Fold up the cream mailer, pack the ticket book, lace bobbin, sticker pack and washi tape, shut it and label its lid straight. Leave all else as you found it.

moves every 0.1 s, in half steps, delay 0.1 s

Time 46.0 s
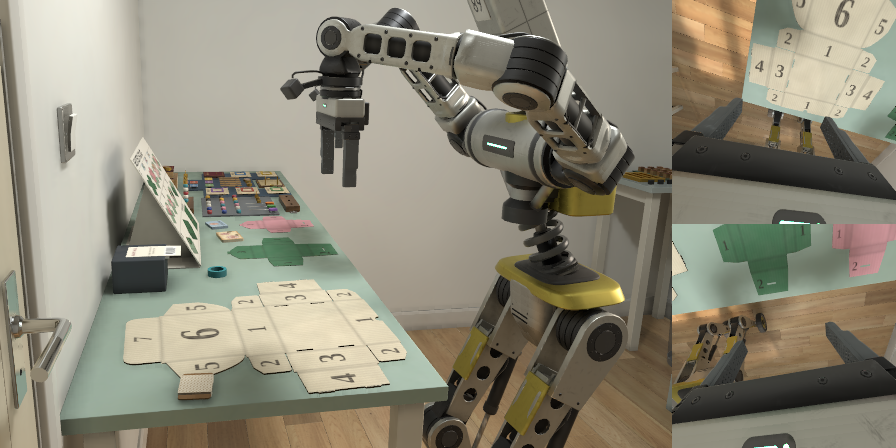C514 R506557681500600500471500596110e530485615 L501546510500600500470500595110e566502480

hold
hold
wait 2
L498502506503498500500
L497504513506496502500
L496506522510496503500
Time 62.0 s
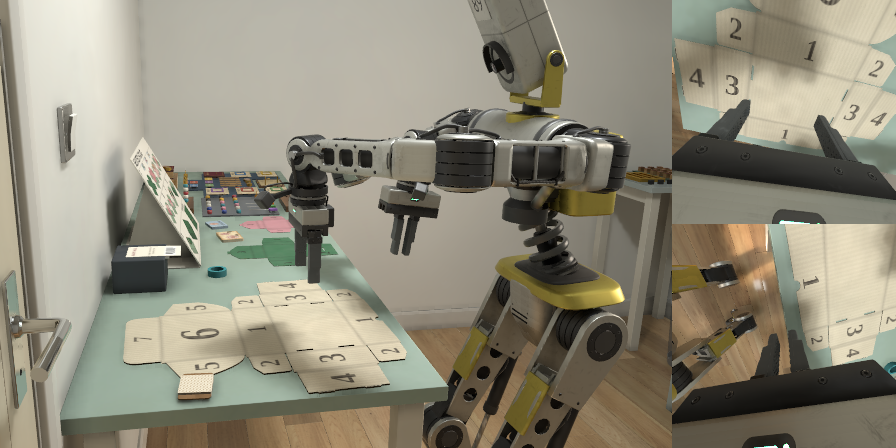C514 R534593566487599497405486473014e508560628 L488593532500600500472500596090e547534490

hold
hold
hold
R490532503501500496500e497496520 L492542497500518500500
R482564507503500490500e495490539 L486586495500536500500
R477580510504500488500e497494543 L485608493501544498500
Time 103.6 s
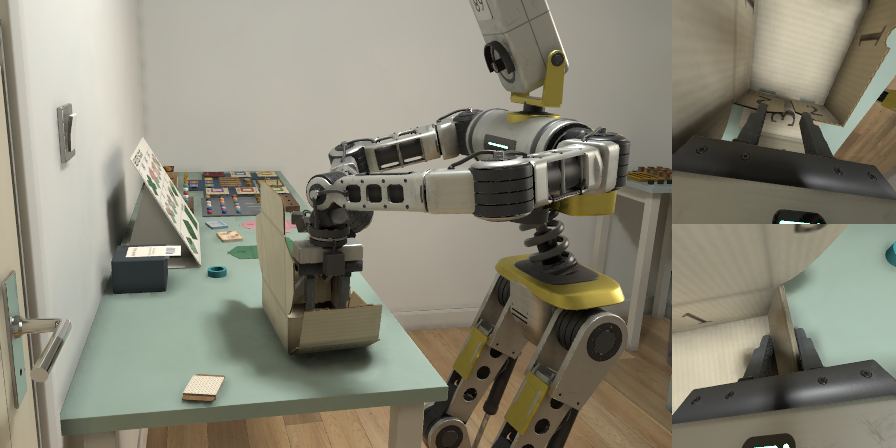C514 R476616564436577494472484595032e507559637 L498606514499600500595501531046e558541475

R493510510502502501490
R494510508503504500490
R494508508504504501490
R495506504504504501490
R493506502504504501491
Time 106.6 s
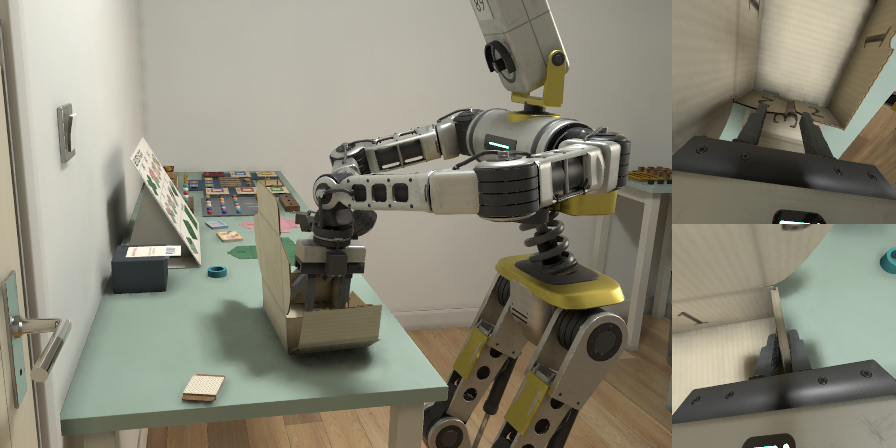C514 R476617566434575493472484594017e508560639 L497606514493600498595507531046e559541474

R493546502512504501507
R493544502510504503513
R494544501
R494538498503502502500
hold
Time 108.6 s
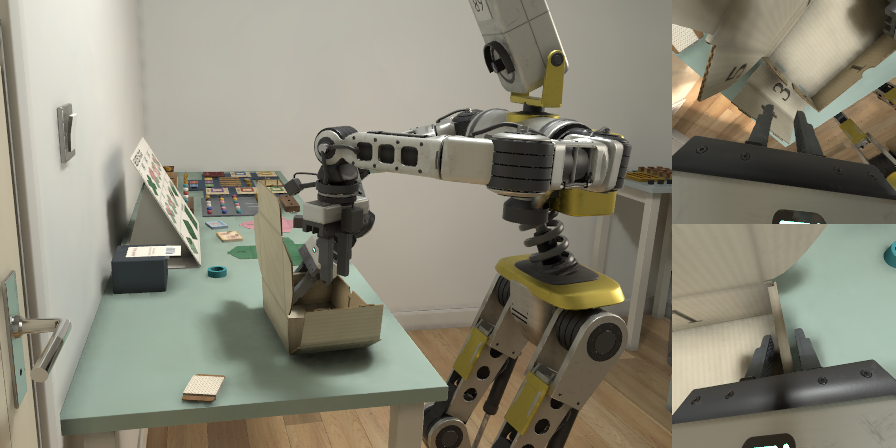C514 R476618566436577494472484595031e508559639 L501586507500600499557501582030e563532470

L497502448501430498500
L495504441500430500494
L499504436500430500500e523496483
L504510430500432500495e525498481
L509534419500440500500e534510476
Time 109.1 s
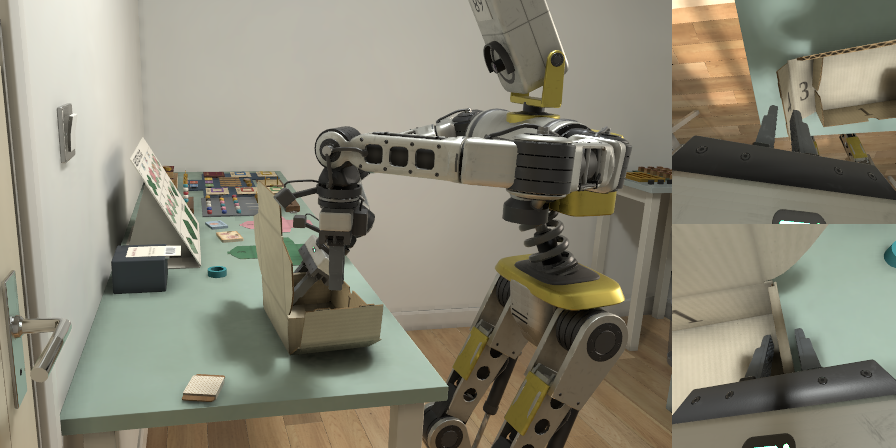C514 R476618566436577494472484594031e508559639 L502586493500600500502500600014e568532467

L515564415500450500500
L509594449501470498500
L497602498
L484564541
L478510564497502500516
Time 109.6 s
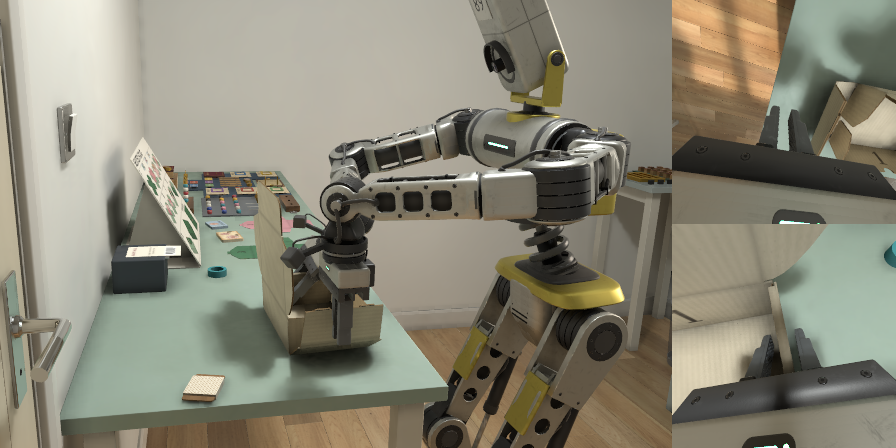C514 R476618566436577494472484594031e508559639 L504605482500600501472499596014e573539463

L478472569
Re503514492 L481460561500500500526e471476521
L481464551
L485474546501500498518
L484486543
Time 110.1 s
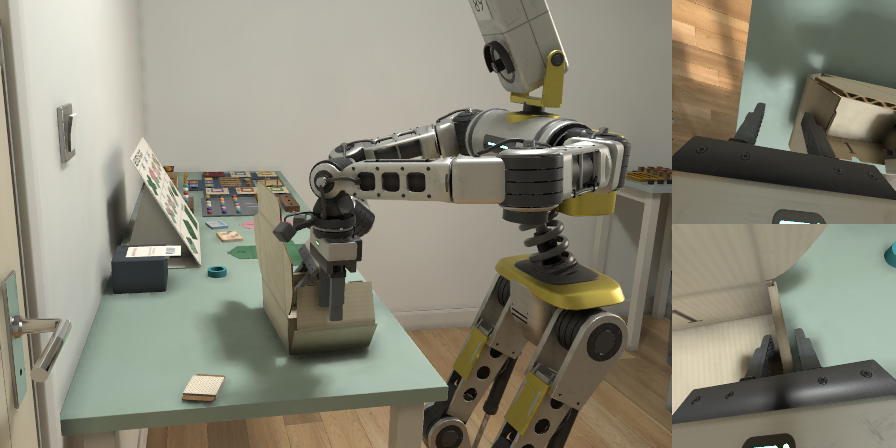C514 R476618566436577494472484594031e508559639 L499597499500600500472500596069e564536469

L484496543500500500506
L484508543
L484520541501500498505
L486528535
L488532529
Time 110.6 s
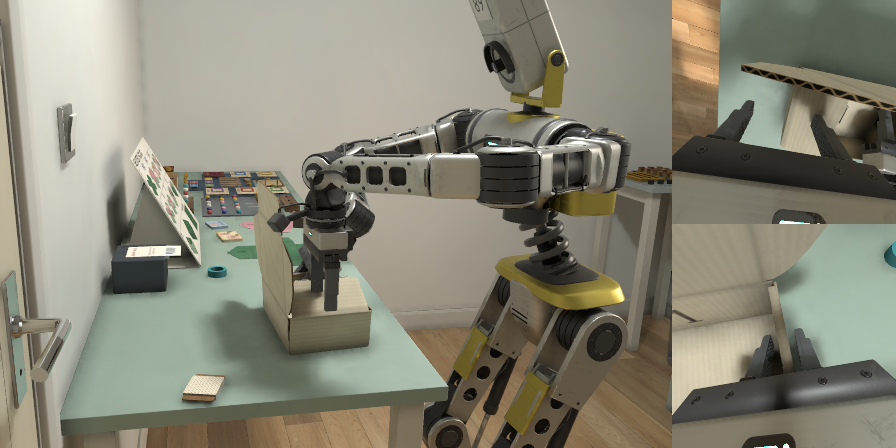C514 R476618566436577494472484594031e508559639 L496599510500600500472500596080e558537475

L491536521
L493538515
L494538508500502500500e495510506
L495538504500502500497
L497536498
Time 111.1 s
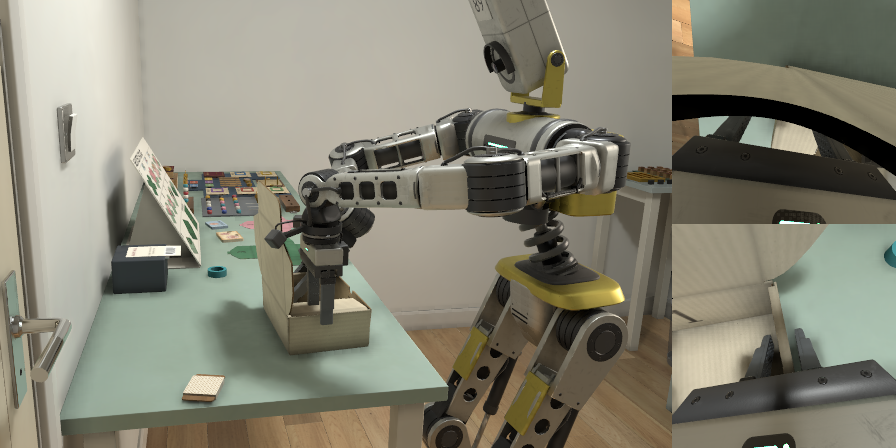C514 R476618566436577494472484594031e508559639 L495607514500600500473500596079e555541478

L498536496500500500491
L496536505
L493536512498500503482
L491534508487500520500
L490528497475500539491
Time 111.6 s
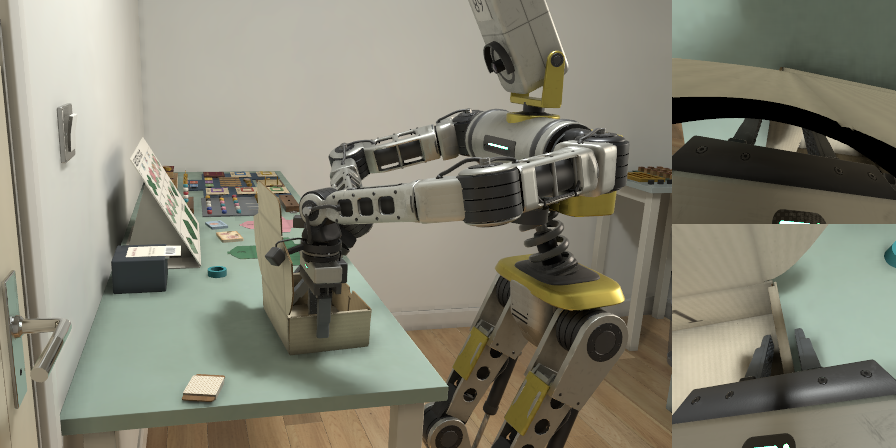C514 R476618566436577494472484594031e508559639 L494614516497600498473501596052e555544479

L486518489469504554500
L483510487466506560497
L481506485466508560500e509506492
L483504487470508552489e504512498
L487502487483504532500e504512498
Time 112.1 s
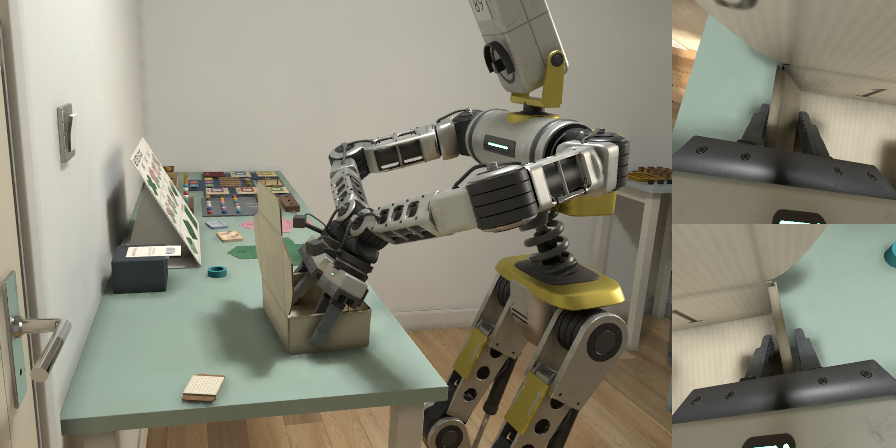C514 R476618566436577494472484594031e508559639 L491617514450582474473514595034e558545475

L495504486491500511490e501502498
L498504483494498501490e502498497
L498504486496498499490
L498504486497498498490
L498506493495498496492
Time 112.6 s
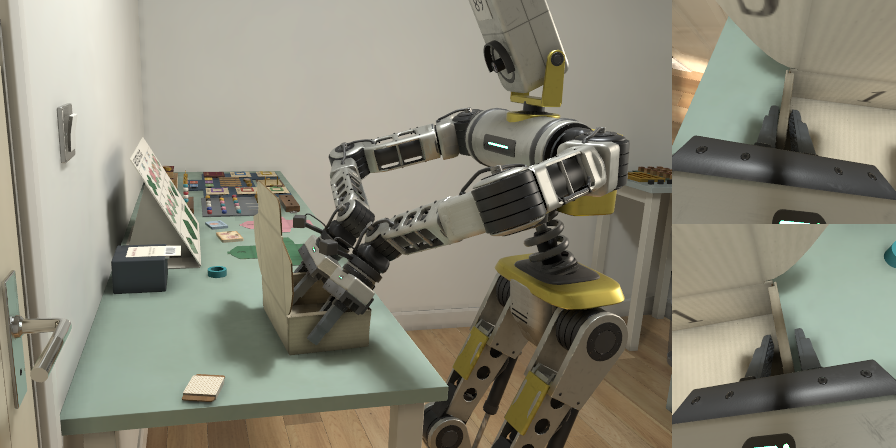C514 R476618566436577494472484594031e508559639 L491616511441576472473515595015e560545473

L496506495494498498492
L496506495494498498493
L496506495494498498493
hold
hold
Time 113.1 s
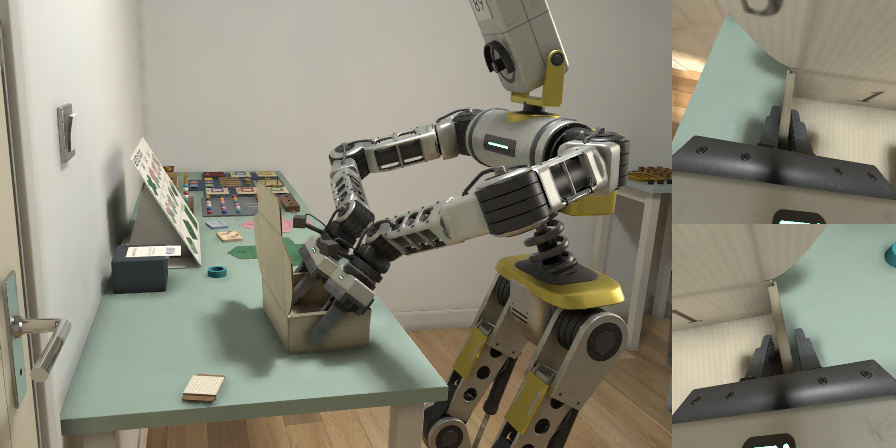C514 R476618566436577494471484594031e508559639 L491616511440576474474512596013e561545472

hold
hold
L498512493486496495507
L496520495485496496500
L496526495486496495507
L496532495491498495507
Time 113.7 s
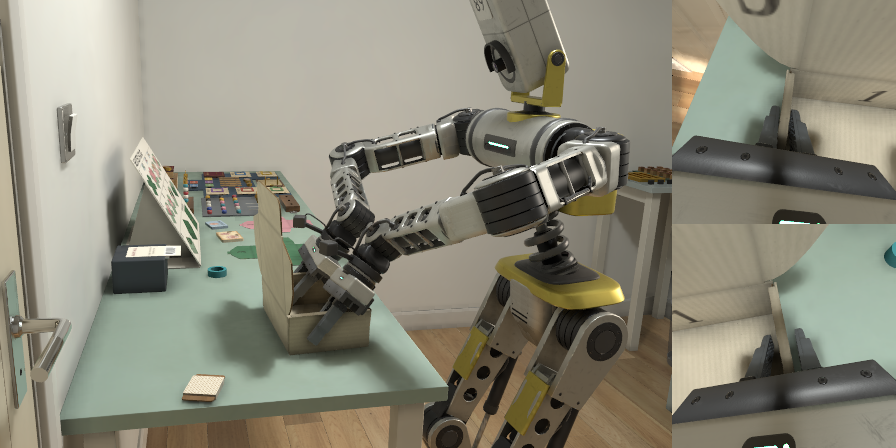C514 R476618566436577494472484594031e508559639 L491617511441575472474515595015e560546473

L496538495491498495507
L498542496491498495507
L498542496489498494500
L498542496489498494514
L498542496492496497500
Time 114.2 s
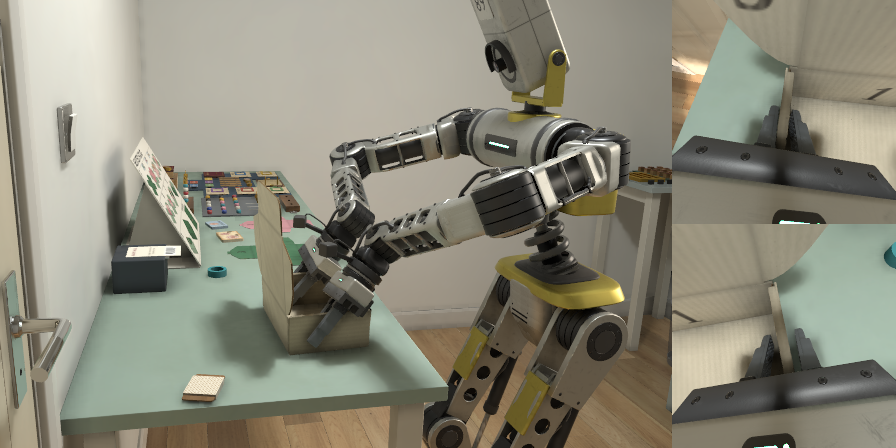C514 R476618566436577494472484594031e508559639 L491618511442576469475519595031e559546474

L497540498497496500500
L494538498
L494536498
L494526498498498506500
L493516500502498507500
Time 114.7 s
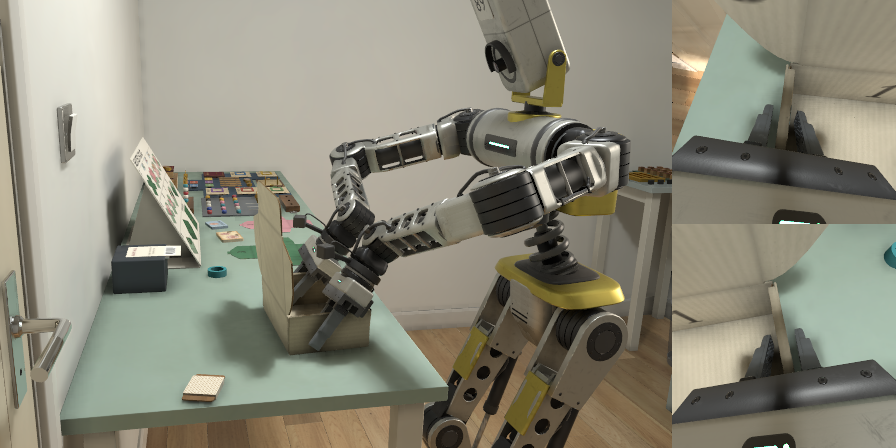C514 R476618566436577494472484594031e508559639 L491618511444577470475518595031e559546474

L494514498
hold
hold
hold
R493468500 L494456498e501472496
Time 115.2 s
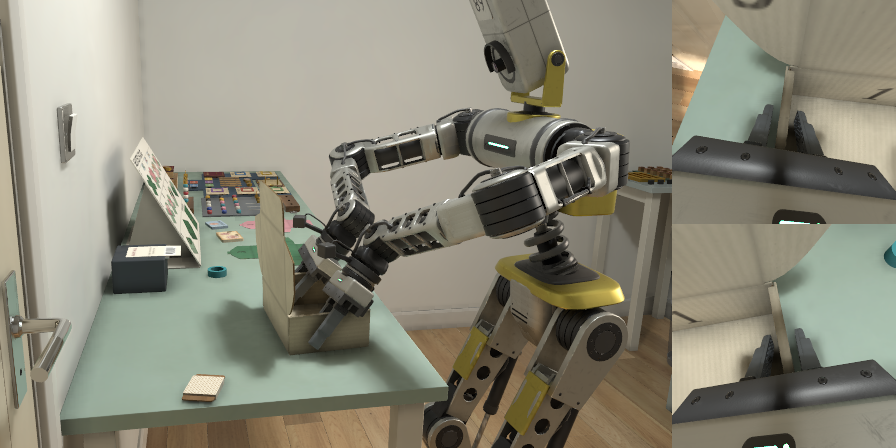C514 R476618566436577494472484594031e508559639 L491618511443577471474516595031e560546473

R493414500501502506504 L494400498496500502503e508440486
R494386501499502502500e493466502 L494388498496510499500e515434484
R504408508500500490515e492454514 L501430498495524491509e519452482
R508442529504498468500 L501472488492542481500e530462478
R516460555507496452515 L503492477491556473507
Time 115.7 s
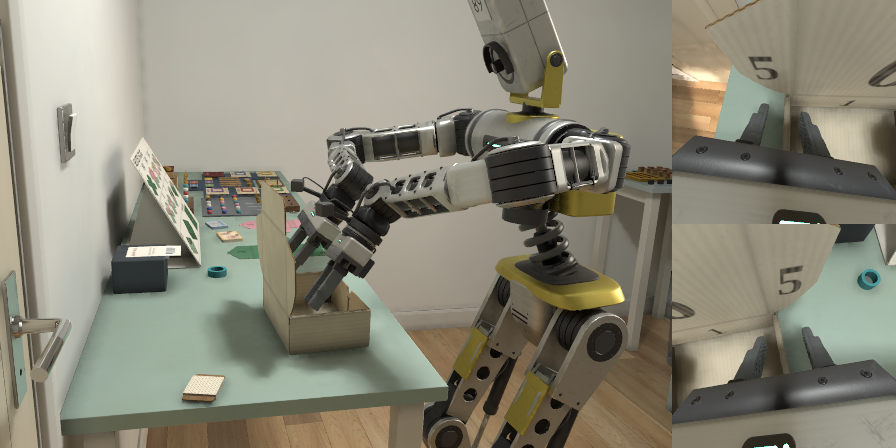C514 R476597568444583495470485594050e506548643 L491599510444580478492522597042e565533469

R526472591507494442500 L506498462489564469500
R531476620505494441515 L509498449489566469508
R534484642505494441500e539482611 L511500433489564469500e536474480
R535490651506494444500 L513502421489564471507e531482483
R525496608504496462500 L514500410489562471500
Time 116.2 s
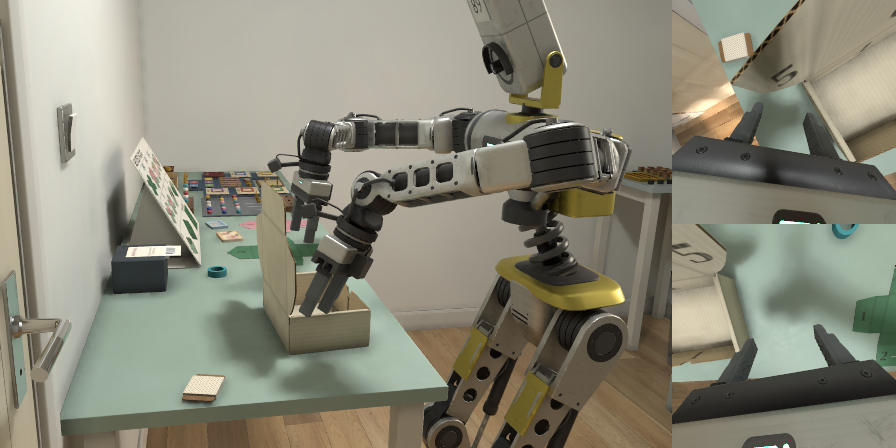C514 R484591600493600498460499592080e513543668 L493599495461592497552524582064e575527463

R512502547502498484500 L517504399489562471508
L518502385490562470500
L519504371489564469500
L518502368489562471508e477512510
L517502369490558474500e468508518
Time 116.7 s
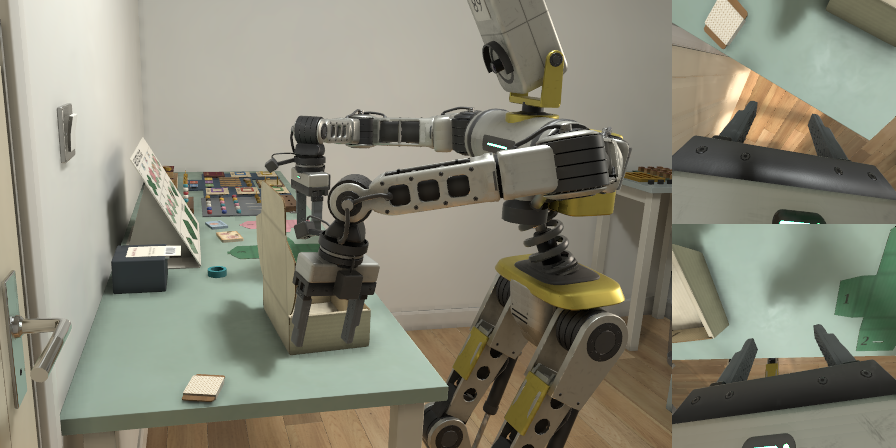C514 R486591605500600499460501591080e515543672 L497599467485599503589512543080e577530461

L515500375490552477500
L511500417492534484500
L504502468
hold
hold
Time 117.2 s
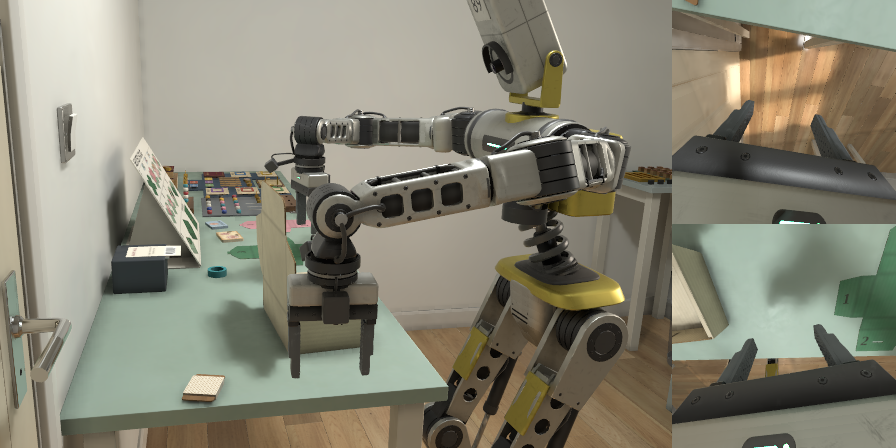C514 R485591606499600499460500591080e515543671 L500599447500600501599500514080e569533466

hold
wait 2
R502500501 L502500501
R503498502 L504498501
hold
hold
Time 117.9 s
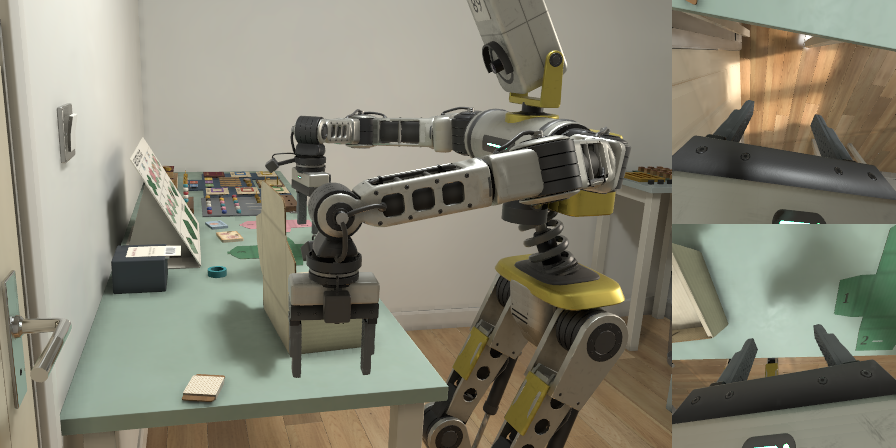C514 R486591606500600499460500591080e516543672 L501599447500600500599500514080e570532465

hold
hold
B508500491
B522499474
R497504500 L493502502 B537499456
B546498446
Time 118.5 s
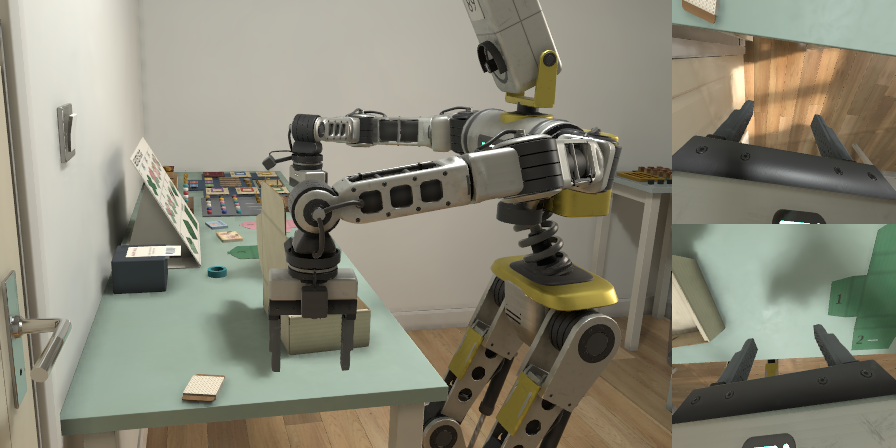C514 R482591610499600499464500593080e515543674 L489598450499600500600501510080e563532465

R499502502 B547498445
B539498454
B525499471
hold
R502498497 L508498496
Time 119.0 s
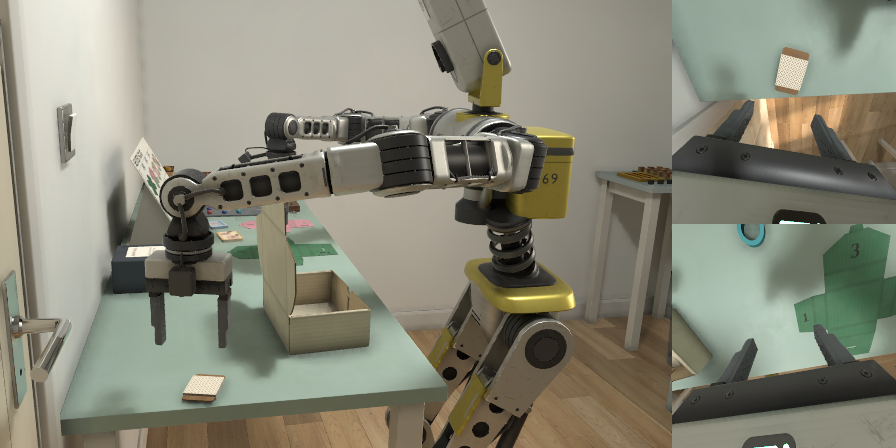C514 R468592626500600499479501598080e511543684 L450599467500600500600500494080e522532471

R502498497
hold
hold
hold
hold
R467510480 L499528517500502500493
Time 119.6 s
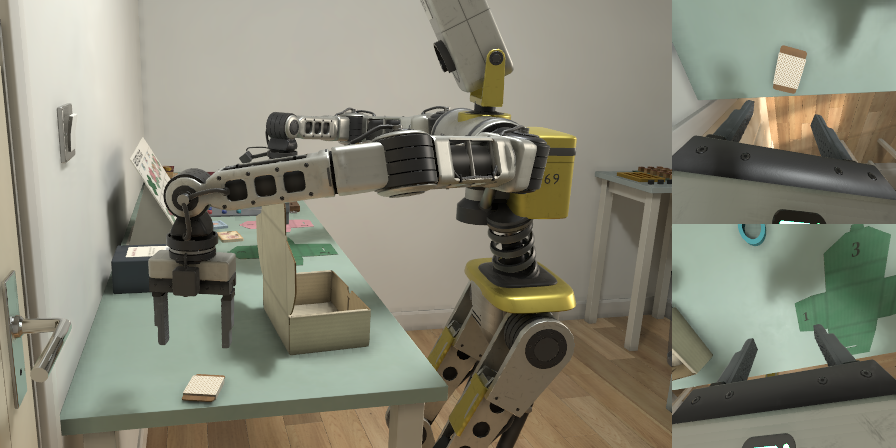C514 R469591625499600499479500598080e511543684 L452599466500600500600500494080e523532470

R435520460 L499556534500502500487
R419524448501498498500 L498570542500502500500
R421522449 L498566539500502500500
R419522451 L499564527
R424522454 L500562510
